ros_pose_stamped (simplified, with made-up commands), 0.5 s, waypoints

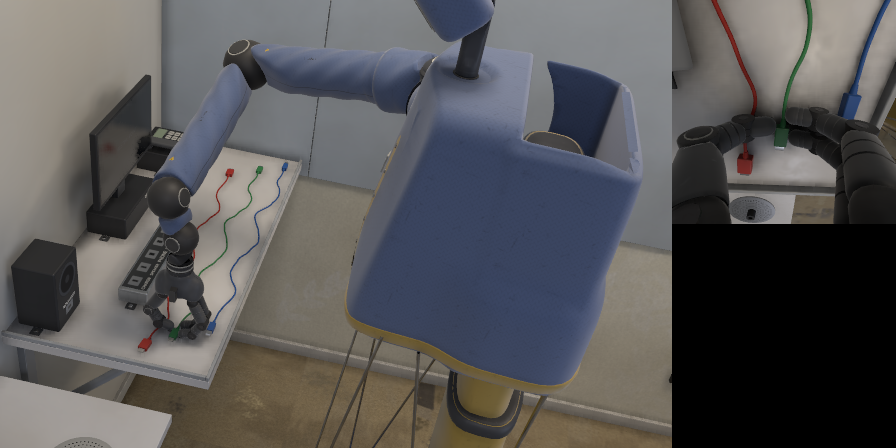R 567 -26 2, -1 5 -100, -100 -9 0, 12, tips 0 -21 158, 15 10 159, -15 16 160. Base. Camera 25 1228 1289, 14 -81 -57, -96 -25 13
pose: {position: {x: 0.5671, y: -0.0262, z: 0.0022}, orientation: {x: -0.737, y: 0.676, z: 0.019, w: 0.014}}
gripper: {position: 0.0120}
thumb: {thumb_x: 0.0000, thumb_y: -0.0210, thumb_z: 0.1583}
index: {index_x: 0.0152, index_y: 0.0105, index_z: 0.1595}
middle: {middle_x: -0.0152, middle_y: 0.0164, middle_z: 0.1601}
base: {forward: 0.0000, left: 0.0000, turn_left: 0.000}

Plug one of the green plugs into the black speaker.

pose: {position: {x: 0.5673, y: -0.0261, z: 0.0011}, orientation: {x: -0.737, y: 0.676, z: 0.019, w: 0.015}}
gripper: {position: 0.0095}
thumb: {thumb_x: 0.0000, thumb_y: -0.0214, thumb_z: 0.1586}
index: {index_x: 0.0152, index_y: 0.0042, index_z: 0.1595}
middle: {middle_x: -0.0152, middle_y: 0.0166, middle_z: 0.1598}
base: {forward: 0.0000, left: 0.0002, turn_left: 0.000}
